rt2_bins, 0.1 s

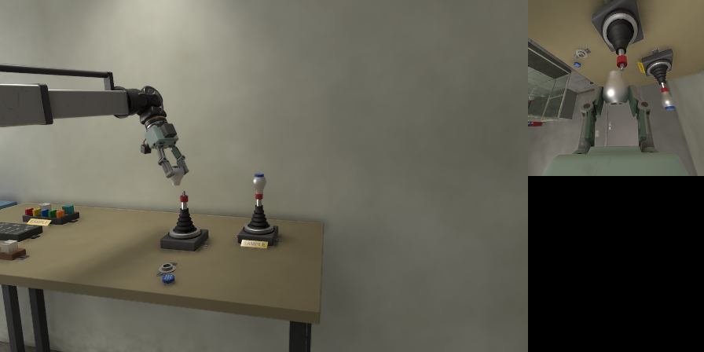R 875 -145 219, -14 -52 -85, 97 -25 0, 40. Camera 108 -690 368, 92 34 -18, 35 -94 1

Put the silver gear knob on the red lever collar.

0 129 126 124 123 129 131 176
